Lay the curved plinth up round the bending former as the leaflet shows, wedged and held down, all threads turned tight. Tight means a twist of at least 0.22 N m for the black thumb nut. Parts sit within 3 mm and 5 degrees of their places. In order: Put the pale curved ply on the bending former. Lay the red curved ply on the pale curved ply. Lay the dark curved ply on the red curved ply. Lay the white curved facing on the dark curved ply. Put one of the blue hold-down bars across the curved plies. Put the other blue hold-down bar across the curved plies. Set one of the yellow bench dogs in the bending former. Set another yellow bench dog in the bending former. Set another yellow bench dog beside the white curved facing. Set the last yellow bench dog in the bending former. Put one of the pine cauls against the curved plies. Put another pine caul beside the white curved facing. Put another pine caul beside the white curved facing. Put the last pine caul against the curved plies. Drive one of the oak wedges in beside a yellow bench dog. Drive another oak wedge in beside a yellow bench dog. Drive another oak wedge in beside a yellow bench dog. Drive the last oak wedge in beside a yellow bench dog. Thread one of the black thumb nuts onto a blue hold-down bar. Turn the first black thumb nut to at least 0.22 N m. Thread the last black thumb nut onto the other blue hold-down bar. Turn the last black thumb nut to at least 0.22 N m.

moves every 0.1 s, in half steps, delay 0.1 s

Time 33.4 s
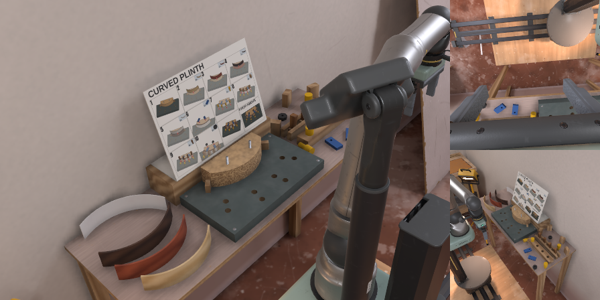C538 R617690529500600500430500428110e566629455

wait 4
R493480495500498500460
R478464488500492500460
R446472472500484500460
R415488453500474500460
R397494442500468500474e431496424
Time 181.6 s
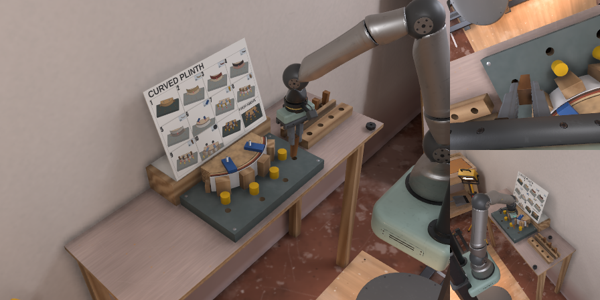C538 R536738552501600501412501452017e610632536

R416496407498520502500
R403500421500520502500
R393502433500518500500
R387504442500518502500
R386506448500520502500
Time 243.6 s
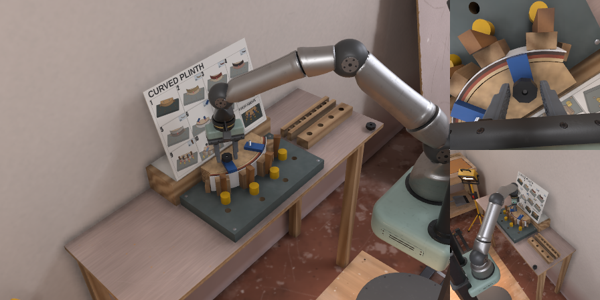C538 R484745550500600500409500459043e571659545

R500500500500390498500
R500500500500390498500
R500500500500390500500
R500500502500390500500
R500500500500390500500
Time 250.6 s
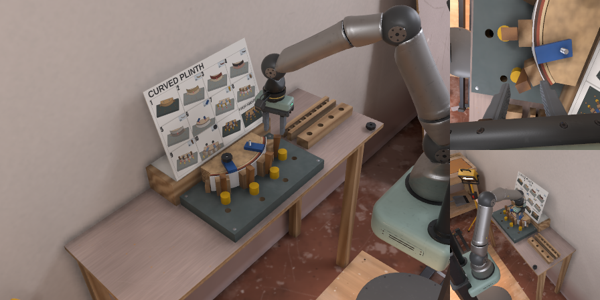C538 R529736573499600500408500538043e603636541

R607512557500448498500
R608516555500446500500
R606520555500448500500
R605526557500448498500
R605532557500448498500
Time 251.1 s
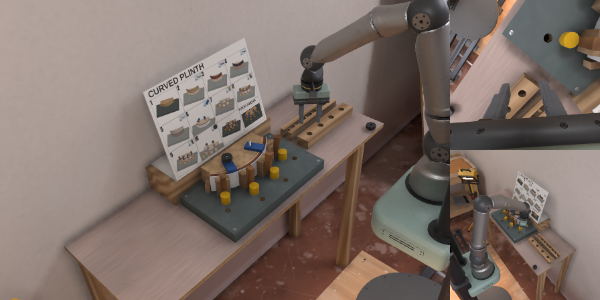C538 R559741588499600500401499489043e618631542

R604536554500448498500
R602540554502448500500
R602544554500448500500
R602546554500450498500
R600548553500452498500
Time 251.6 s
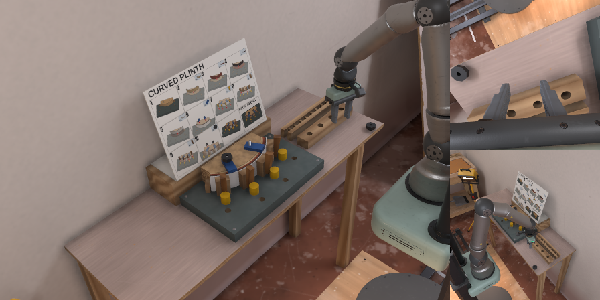C538 R587753603500600500417499444043e623631549

R598546551500452500500
R593542548502454500500
R584538542502458498500
R563530532500468498500
R541520522500480500500
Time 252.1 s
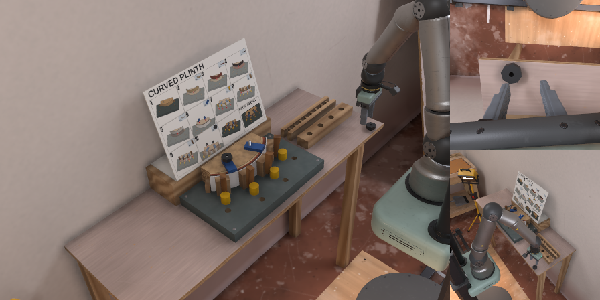C538 R611764615500600499445499416043e626635561

R521510510502490500500
R507502503
hold
hold
R498512498
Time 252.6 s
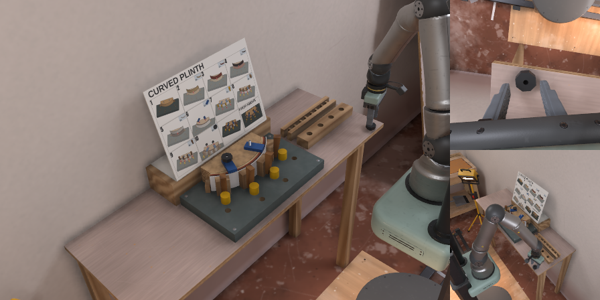C538 R613765617500600500449500414043e627635562

R498524498
R500530500
R500530500
R500524500
R500516500
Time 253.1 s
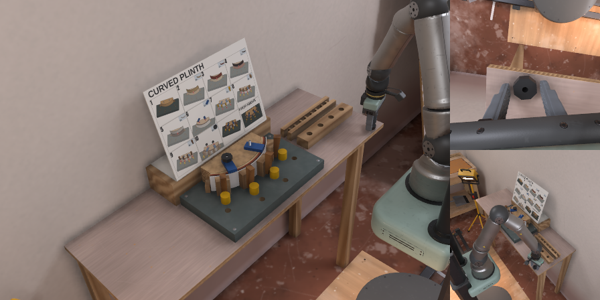C538 R613772616500600500449500414043e625638568

hold
R500502500
hold
hold
R500500500498500500460
R500500500498500500460
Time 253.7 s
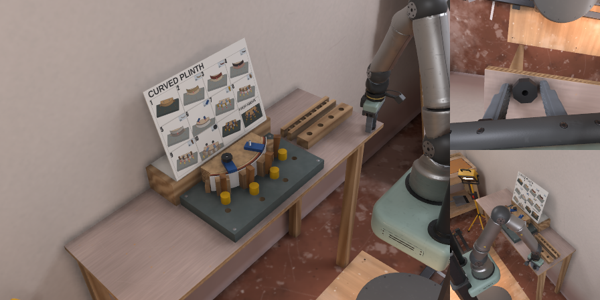C538 R613773616500600500449500414035e625638569

R500500500500500500465
hold
R498496500500498500500
R494476497500494500500
R483456493500484500500
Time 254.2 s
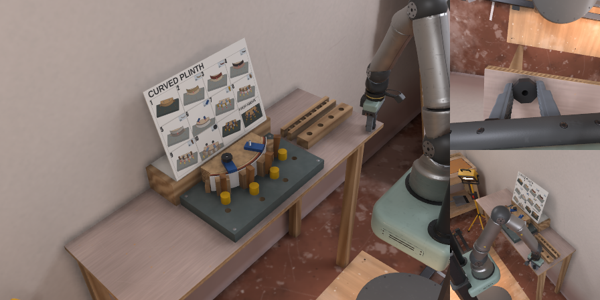C538 R613771616500600500451500413032e626637567

R453444479500462500500
R423442467500442500500
R406440460500428500500
R402438457500422500500
R400438457500420500500
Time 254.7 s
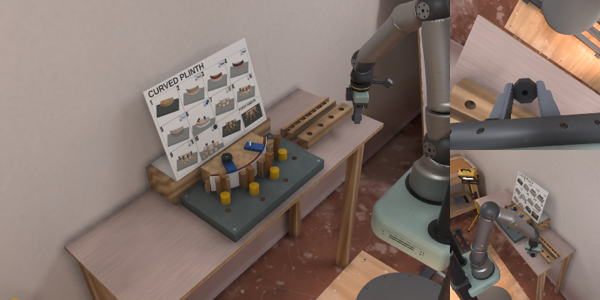C538 R593754607500600500505500400032e626632553

R400438457500420500500
R398444456498418500500
R395450454498414500500
R393460453500412502500
R389468453500412502500
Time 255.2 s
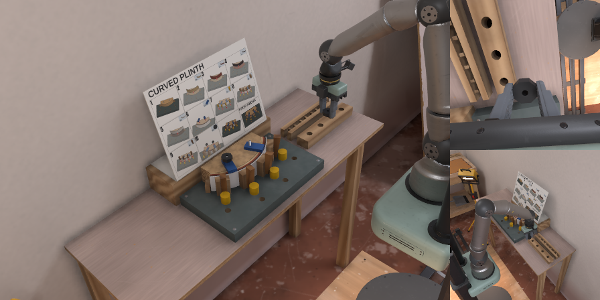C538 R564740595500600500576500435032e623631548

R387476452500414500500
R385486450500414500500
R387494450500412502500
R385500450498412502500
R385504452498412500500
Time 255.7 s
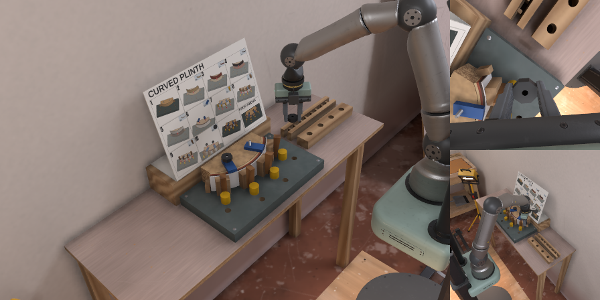C538 R532736581501600500599499513032e609637556

R387506452500414500500
R393510453500430502500
R406512458500450502500
R429514468500468502500
R455512479500482502500
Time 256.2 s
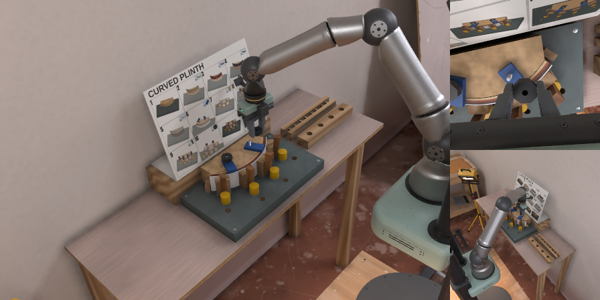C538 R506739570501600500575499566032e590650563

R477506492
hold
hold
hold
R502506500502500500500
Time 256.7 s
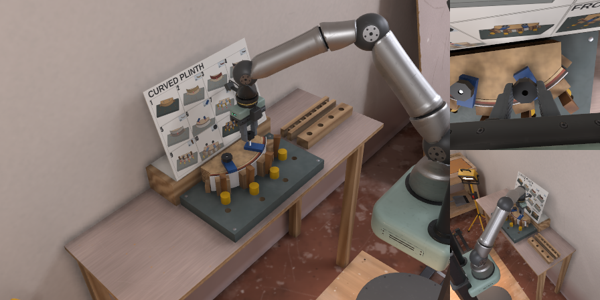C538 R503740569500600499573500569032e588651563

R502510500
R500512500
R500514500
R500516500
R500516500
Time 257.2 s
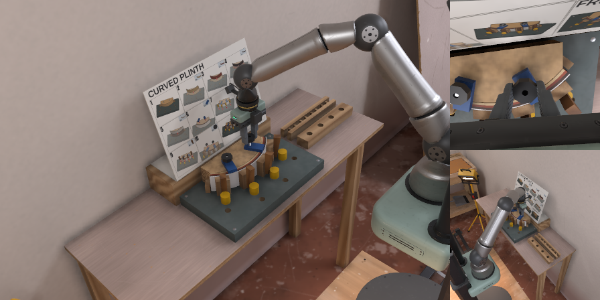C538 R503743569500600500573499569032e587652563

R500514500
R500508500500508500500
R500502500500548500500
R500502500500590500500
R500502500500608500500
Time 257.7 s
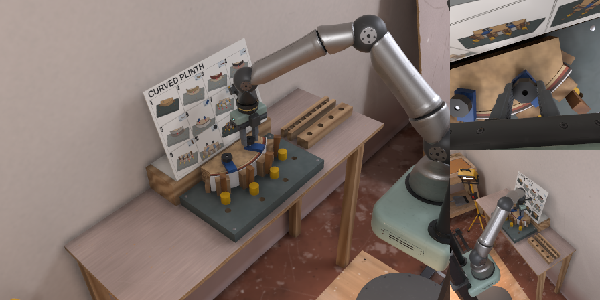C538 R503745569500600500592500539032e586652561

R502502500500610500500
R502502500500612500500
R502502500500612500500
R500502500500612500500
R500502500500612500500
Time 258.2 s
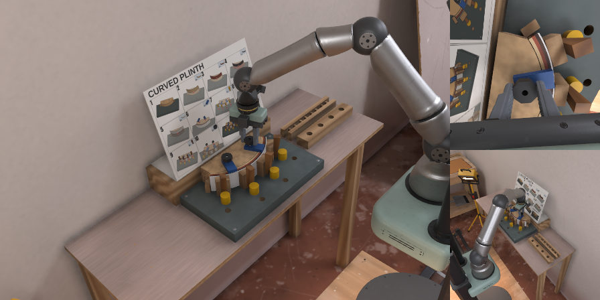C538 R503745569500600500579500438032e584650553

R502502500500612500500
R502502500500612500500
R502502500500610500500
R502502500500612500500
R502502500500612500500
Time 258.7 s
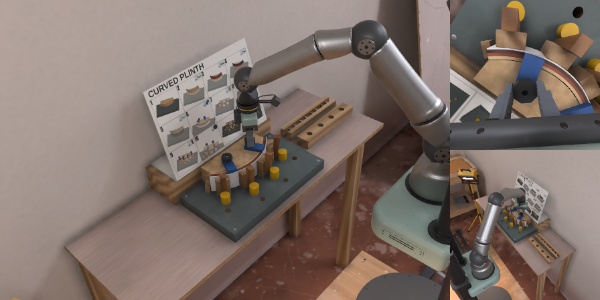C538 R503745569500600500484500401032e582649546

R502502500500612500500
R502502500500612500500
R500502500500610500500
R500502500500612500500
R500502500500612500500
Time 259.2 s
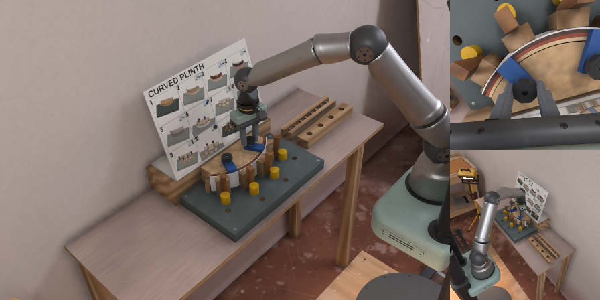C538 R503745569500600500406500466032e580649539

R502502500500612500500
R502502500500612500500
R502502500500612500500
R502502500500610500500
R502502500500610500500
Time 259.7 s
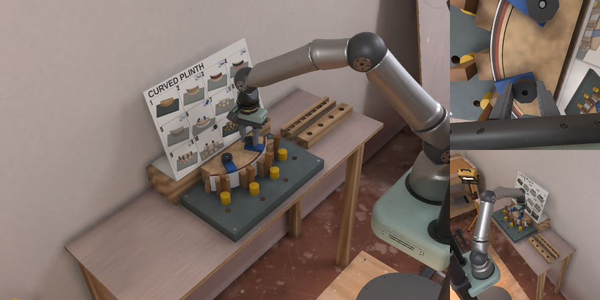C538 R503745569500600500425500566032e577650531

R502502500500604500500
R502502500500566500500
hold
hold
R502502500500500500500
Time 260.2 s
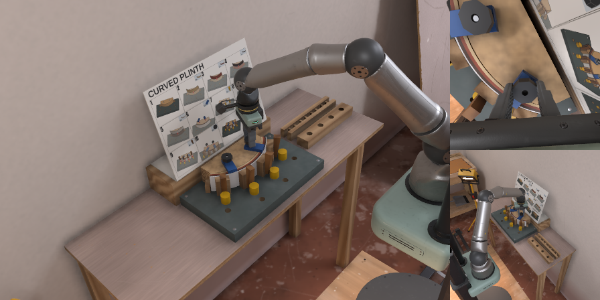C538 R503745569500600500466500594032e576651528

hold
R502502500500500500511
hold
R500502500
R498500500500498500500
R500500500500490500500
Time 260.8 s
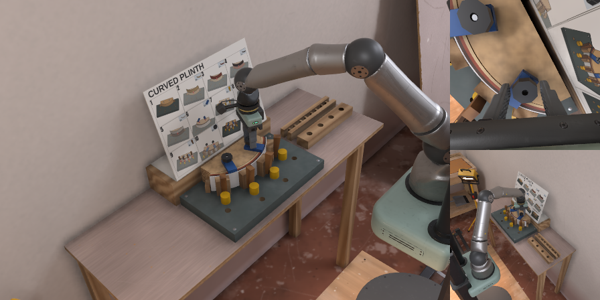C538 R503745569500600500466500594043e576652528

R500500500500452500500
R500500500500410500500
R500500500500392500500
R500500500500388500500
R500500500500388500500
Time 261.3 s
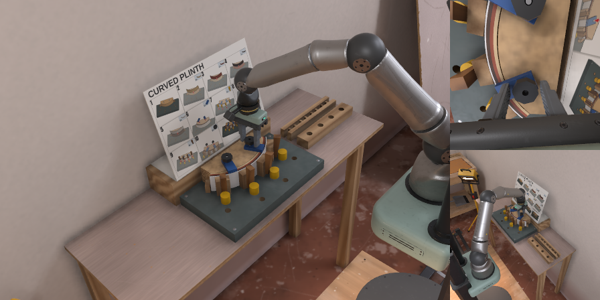C538 R503745569500600500410500543043e578650534

R498500500500388500500
R500498498500388500500
R500498500500388500500
R500500500500388500500
R500500500500388500500
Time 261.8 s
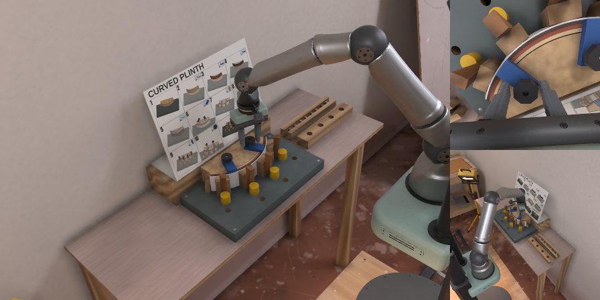C538 R503745569499600500419500441043e581649541

R500500500500388500500
R500500500500388500500
R500502500500388498500
R500500500500388498500e504504521
R500500500500390500500
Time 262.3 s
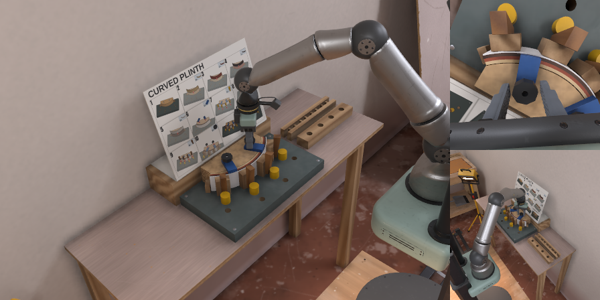C538 R503745569500600500514500401043e583649549

R500500500500390500500
R500500502500388500500
R500500500500388500500
R500500500500388500500
R500500500500388500500
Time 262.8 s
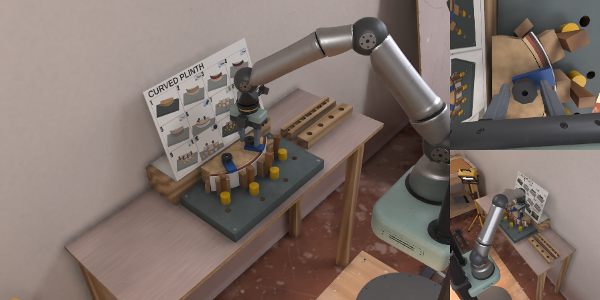C538 R503745569500600500593500464043e585650556

R500500500500388500500
R500500500500396500500
R500500500500436500500
hold
hold
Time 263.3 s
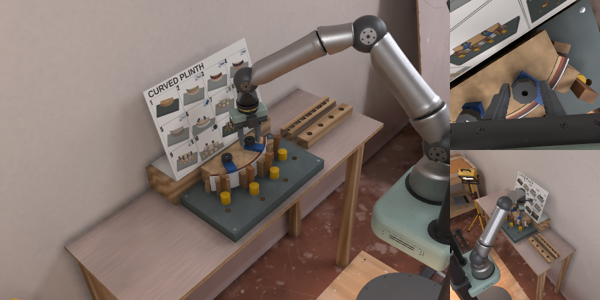C538 R503745569500600500594500534043e586652561

hold
R500500500500500500460
R500500500500500500460
R500500500500500500467
hold
R500500500500508500500
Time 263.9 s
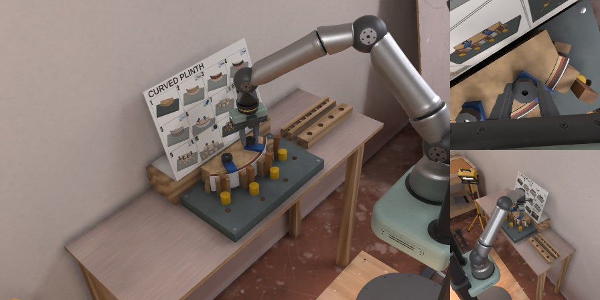C538 R503745569500600500594500534032e586652561

R500500500500548500500
R500502500500590500500
R502502500500608500500
R502502500500610500500
R502502500500612500500
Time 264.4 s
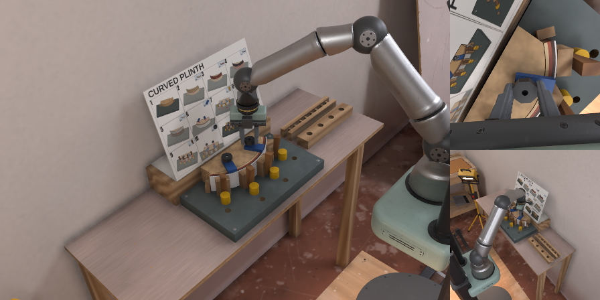C538 R503745569500600500598500478032e585651557

R502502500500612500500
R502502500500612500500
R502502500500612500500
R502502500500610500500
R502502500500612500500
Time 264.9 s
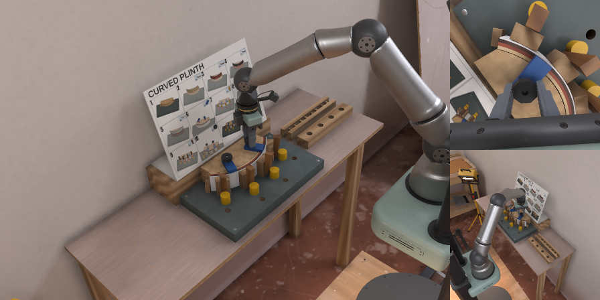C538 R503745569500600500528500404032e583649550

R502502500500612500500
R502502500500612500500
R502502500500612500500
R502502500500612500500
R502502500500612500500
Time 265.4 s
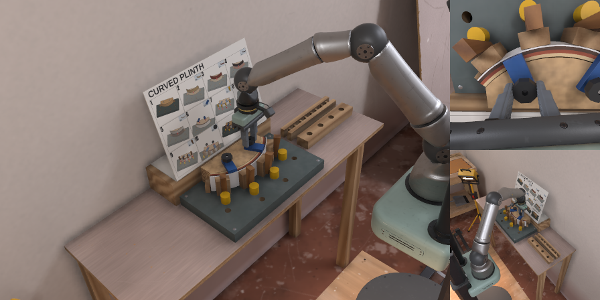C538 R503745569500600500430500429032e581649543

R502502498500612500500
R502502498500610500500
R502502498500612500500e488506465
R500502500500612500500
R500502500500612500500
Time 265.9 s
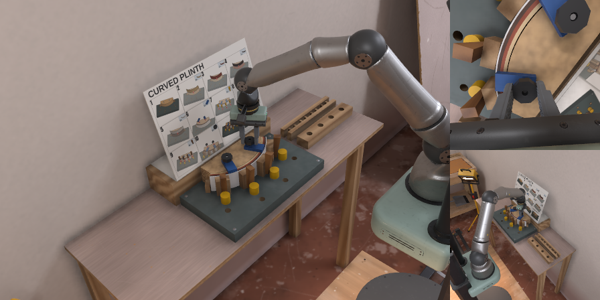C538 R503745569500600500407500538032e578650533

R500502500500610500500
R500502500500610500500
R500502500500612500500
R500502500500604500500
R500502500500564500500
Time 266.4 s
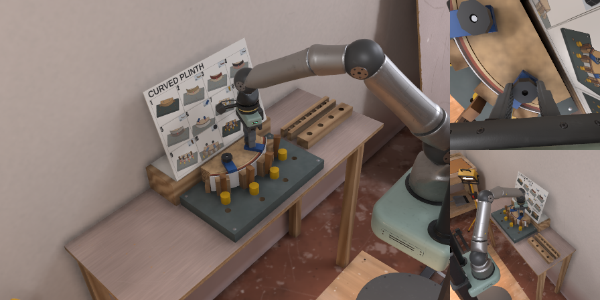C538 R503745569500600500487500599032e575653525

R500502500500522500500
hold
hold
R500502500500500500511
hold
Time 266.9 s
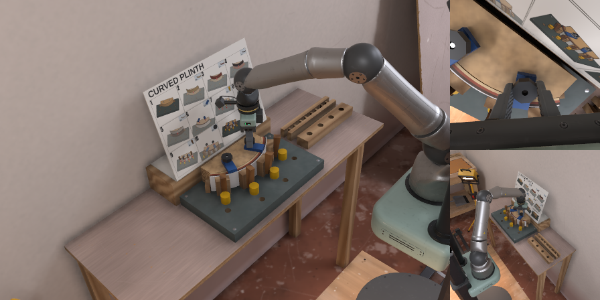C538 R503745569500600500506500600032e574653525

hold
hold
R500500500500474500500
R500500500500430500500
R500500500500400500500
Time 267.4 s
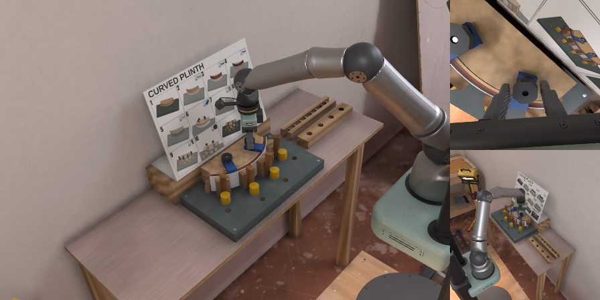C538 R503746569500600500481500598043e575652526

R500500500500390500500
R500500500500390500500
R500498500500390500500
R500498500500390500500
R500500500500388500500
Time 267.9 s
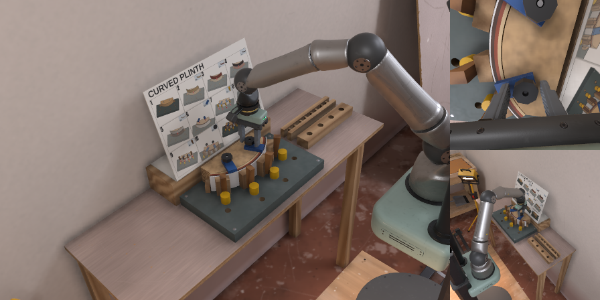C538 R503745568500600500405500533043e578650534

R500500500500388500500
R500500500500390500500
R500500502500390500500
R502500502500390500500
R502500500500390500500
